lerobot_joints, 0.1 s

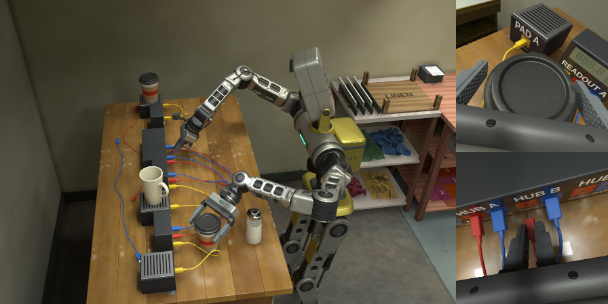R joints 117 26 -115 83 -96 62 62, 619 -139 1142, 58 -3 -81, -5 -100 0, 10. L joints 124 58 -120 106 -136 77 89, 573 391 1200, 73 50 -46, 57 -82 0, 110. Torso joints 474. Base. Camera 697 1521 2411, -14 -78 -61, -98 18 0
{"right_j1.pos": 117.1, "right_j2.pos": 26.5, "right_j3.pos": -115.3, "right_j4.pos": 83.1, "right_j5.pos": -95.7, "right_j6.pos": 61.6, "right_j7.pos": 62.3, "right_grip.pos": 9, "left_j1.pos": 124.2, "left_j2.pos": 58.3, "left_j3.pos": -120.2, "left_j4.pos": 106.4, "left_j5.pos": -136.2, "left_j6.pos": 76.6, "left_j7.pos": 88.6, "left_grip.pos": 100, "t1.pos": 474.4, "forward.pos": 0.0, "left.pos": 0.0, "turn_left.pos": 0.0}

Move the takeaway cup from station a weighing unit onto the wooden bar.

{"right_j1.pos": 116.1, "right_j2.pos": 25.6, "right_j3.pos": -114.7, "right_j4.pos": 79.9, "right_j5.pos": -94.2, "right_j6.pos": 61.6, "right_j7.pos": 59.1, "right_grip.pos": 0, "left_j1.pos": 124.2, "left_j2.pos": 58.4, "left_j3.pos": -120.2, "left_j4.pos": 106.4, "left_j5.pos": -136.2, "left_j6.pos": 76.6, "left_j7.pos": 88.6, "left_grip.pos": 100, "t1.pos": 474.4, "forward.pos": 0.0, "left.pos": 0.0, "turn_left.pos": 0.0}
